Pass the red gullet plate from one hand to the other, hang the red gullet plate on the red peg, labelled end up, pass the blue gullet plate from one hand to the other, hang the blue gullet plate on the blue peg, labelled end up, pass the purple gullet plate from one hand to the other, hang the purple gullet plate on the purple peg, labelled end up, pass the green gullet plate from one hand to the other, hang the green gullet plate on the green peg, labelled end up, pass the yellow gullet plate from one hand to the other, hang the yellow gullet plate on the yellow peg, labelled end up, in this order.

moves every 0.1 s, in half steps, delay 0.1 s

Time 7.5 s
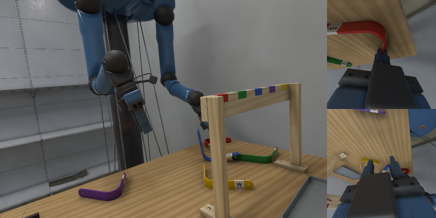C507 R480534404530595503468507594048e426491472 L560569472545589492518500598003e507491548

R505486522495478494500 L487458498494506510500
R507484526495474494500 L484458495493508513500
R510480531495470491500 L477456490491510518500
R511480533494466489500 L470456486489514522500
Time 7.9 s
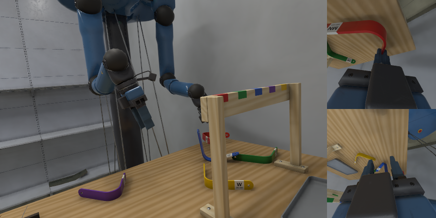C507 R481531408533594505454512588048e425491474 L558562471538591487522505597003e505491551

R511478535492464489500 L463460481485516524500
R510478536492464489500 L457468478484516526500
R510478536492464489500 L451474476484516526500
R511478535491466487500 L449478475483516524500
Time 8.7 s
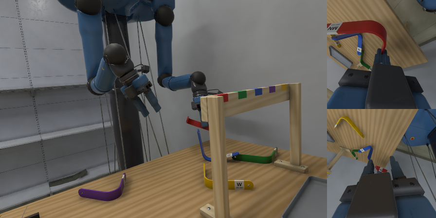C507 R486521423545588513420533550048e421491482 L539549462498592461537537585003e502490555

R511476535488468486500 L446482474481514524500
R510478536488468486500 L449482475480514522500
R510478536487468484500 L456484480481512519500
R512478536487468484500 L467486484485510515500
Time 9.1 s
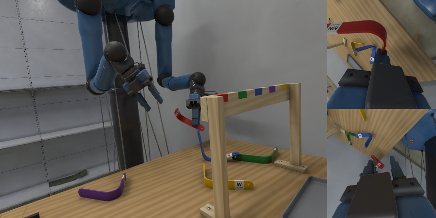C507 R488517431550585517415546525048e418491485 L527545456478583449538555574003e502490556

R512480536487468484500 L476490488490508512500
R514482536486468482500 L482492491491506509500
R517488532484470483500 L488496495
R519496531484472483500
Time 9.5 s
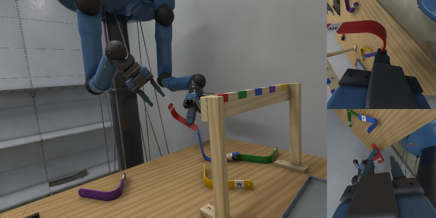C507 R491512439556580522418557499048e415490489 L521543453468576443537565566003e501490556

R516498526488476486500 L497498499499500503500
R513500520492480489500
R511504512493486490500
R506504508495490494500
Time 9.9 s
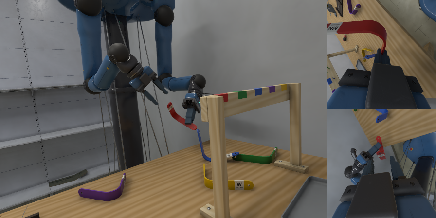C507 R495512444560576525427565478048e413490491 L520542453467575443536566566003e501490556

R505502504496494497500
R503502501499496498500
R500500500499498498500
R500500500
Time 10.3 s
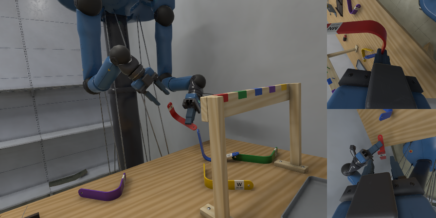C507 R496512446561575526430566472048e413490491 L520542453467575443536566566003e501490556

hold
hold
R519526510500502500500
R537552519499502498500
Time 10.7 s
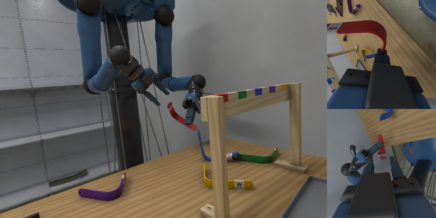C507 R497513446561575526431566472048e413490491 L520542453467575443536566566003e501490556

R537550519
R527534513
R514516506
hold
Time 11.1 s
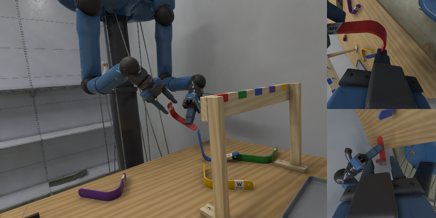C507 R504523449562575525431567472048e411490490 L520542453467575443536566566003e501490556

hold
R498500501
hold
R500500500500500500460
R500500500500500500460
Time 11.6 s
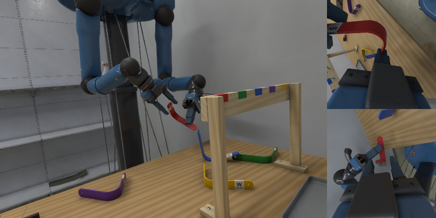C507 R504523449562575525431567472048e410490490 L520542453467575443536566566003e501490556

R500500500500500500460
hold
R500498500500500500460
R500498500500500500469
hold
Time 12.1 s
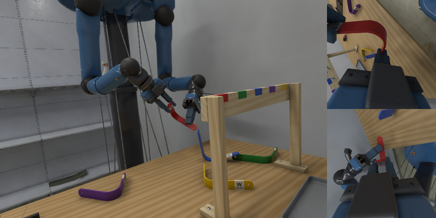C507 R504523449562575525431567472024e411490490 L520542453467575443536566566003e502490556

hold
hold
hold
L501500502500500500531
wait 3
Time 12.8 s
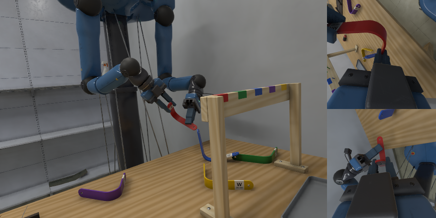C507 R504523449562575525431566472024e411490489 L520542453467575443536566566018e501490556

hold
hold
R489500497498500501500 L503492505
R473500492494500501500 L507480514503498501500
